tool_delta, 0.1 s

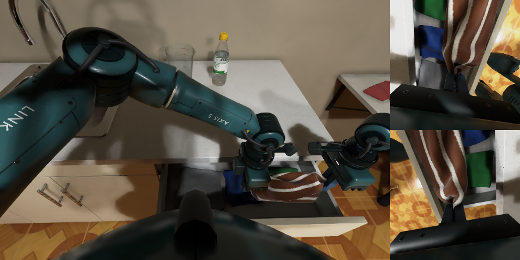R 354 479 228, -3 100 -6, 0 6 100, 4. L 140 481 228, 1 100 -6, -1 -6 -100, 4. Base. Head 0 48. Camera 1402, 0 74 67, 100 0 0

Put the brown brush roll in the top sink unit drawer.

R498499511501500500501 L502502512500500500501 B500500500 E500499
